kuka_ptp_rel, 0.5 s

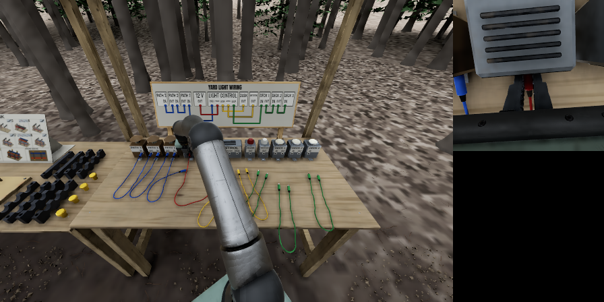R joints 10 51 6 68 -16 48 36, 741 -111 49, 24 -15 -96, -55 -84 0, 11. Torso joints 482. Head -33 39. Camera 5 104 665, 65 -42 -63, -54 -84 0

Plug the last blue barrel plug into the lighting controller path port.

PTP_REL {A1 0.00, A2 -0.28, A3 0.03, A4 0.06, A5 0.07, A6 0.28, A7 -0.05}
GRIP(26.4)
